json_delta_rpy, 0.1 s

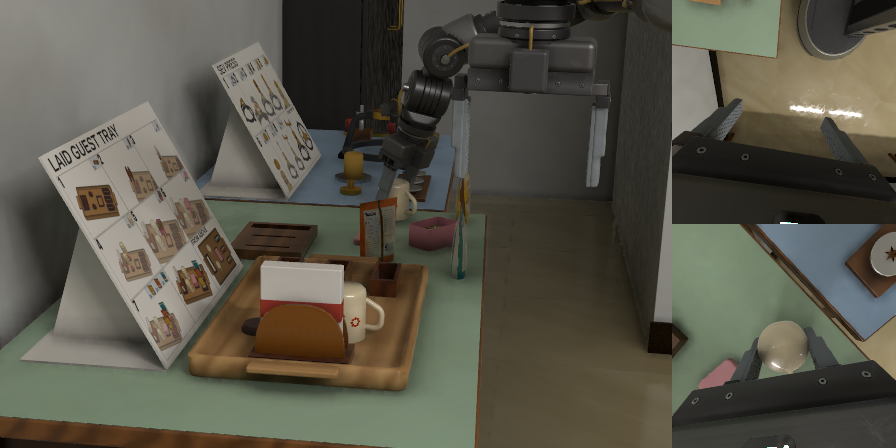R 526 -662 50, 28 -19 -94, -57 -82 0, 56. L 361 320 323, 0 0 -100, -99 15 0, 110. Base. Camera 439 1334 546, 9 -96 -27, -99 -10 2

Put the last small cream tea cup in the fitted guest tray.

{"right": {"position": {"x": 3.6, "y": 8.6, "z": 18.8}, "rotation": {"roll": 0.1, "pitch": 0.0, "yaw": 0.5}, "grip": 0.45}}
